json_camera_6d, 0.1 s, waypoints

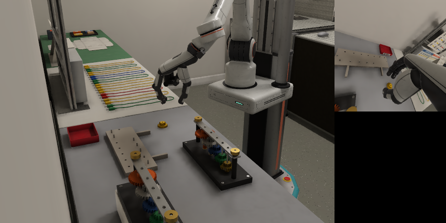R 22 -48 1328, 2 91 40, -97 -8 24, 46, tips 22 36 176, 33 102 177, 9 103 177, -14 57 93, -30 56 83. Base. Camera 1452, -3 -92 -40
{"arm": {"position": [0.022, -0.048, 1.328], "rotation": [-0.251, 0.395, -0.884, -0.968, -0.085, 0.237], "gripper": 0.046, "thumb": [0.022, 0.036, 0.176], "index": [0.033, 0.102, 0.177], "middle": [0.009, 0.103, 0.177], "ring": [-0.014, 0.057, 0.093], "little": [-0.030, 0.056, 0.083]}, "base": [0.000, 0.000, 0.000]}

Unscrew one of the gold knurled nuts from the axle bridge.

{"arm": {"position": [0.061, -0.030, 1.288], "rotation": [-0.352, 0.392, -0.850, -0.935, -0.117, 0.334], "gripper": 0.045, "thumb": [0.021, 0.033, 0.176], "index": [0.034, 0.101, 0.178], "middle": [0.009, 0.102, 0.178], "ring": [-0.014, 0.057, 0.095], "little": [-0.030, 0.055, 0.085]}, "base": [0.000, 0.000, 0.000]}
